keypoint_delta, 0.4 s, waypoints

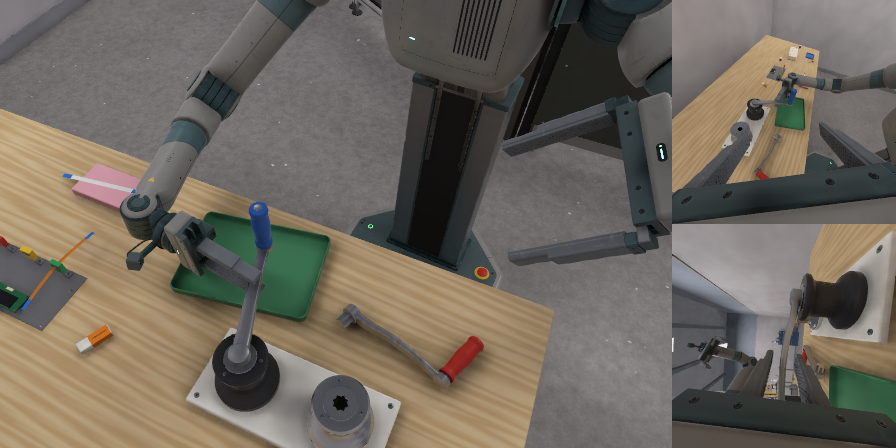R -139 766 460, 84 3 -54, 1 100 7, 40. L 211 460 386, -71 66 24, 7 -28 96, 128. Camera 905, 0 80 61, 100 0 0

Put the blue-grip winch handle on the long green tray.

R500498500501538504499459498 L500500500
